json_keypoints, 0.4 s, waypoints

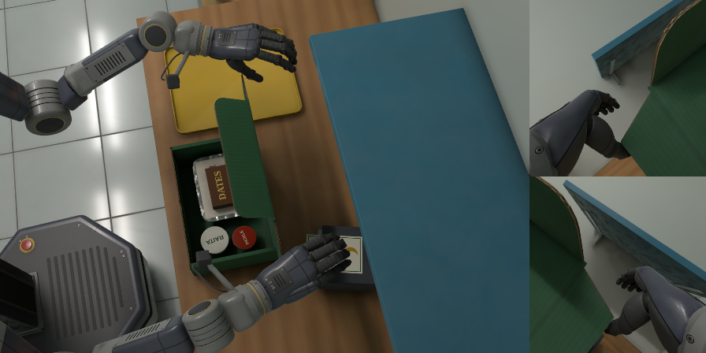R 689 -235 225, 67 21 -71, 68 21 70, 76, tips 15 2 124, 21 92 125, 4 92 125, -13 93 122, -27 94 107. L 705 147 225, 64 -27 -72, -66 27 -70, 76, tips 15 -1 124, 21 -92 126, 4 -92 125, -12 -93 121, -28 -94 107. Base. Camera 543 -450 1258, 8 35 -93, 97 -25 -1
{"right": {"points": [608.7, -260.0, 311.0, 656.2, -244.8, 191.8, 721.4, -224.4, 258.9], "thumb": [14.9, 1.5, 124.3], "index": [21.3, 92.4, 125.2], "middle": [3.9, 92.3, 125.5], "ring": [-12.5, 92.8, 121.6], "little": [-27.4, 94.2, 107.3]}, "left": {"points": [628.0, 179.5, 311.4, 673.5, 160.3, 192.1, 736.9, 134.2, 258.8], "thumb": [15.0, -1.1, 124.5], "index": [21.2, -91.7, 125.8], "middle": [3.8, -91.9, 125.5], "ring": [-12.1, -93.0, 121.4], "little": [-27.6, -94.4, 107.3]}, "base": [0.0, 0.0, 0.000]}

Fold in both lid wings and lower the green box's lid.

{"right": {"points": [577.9, -242.1, 310.1, 626.1, -227.0, 191.2, 690.9, -206.8, 258.4], "thumb": [14.9, 1.3, 124.2], "middle": [3.4, 92.8, 125.4], "ring": [-12.9, 92.6, 121.6], "little": [-27.5, 93.7, 107.9]}, "left": {"points": [596.7, 165.3, 310.7, 642.6, 145.8, 191.6, 705.5, 119.3, 258.6], "thumb": [15.1, -1.1, 124.5], "index": [21.2, -91.8, 125.8], "middle": [3.8, -92.1, 125.5], "ring": [-12.0, -93.2, 121.4], "little": [-27.6, -94.5, 107.4]}, "base": [0.0, -0.2, 0.000]}
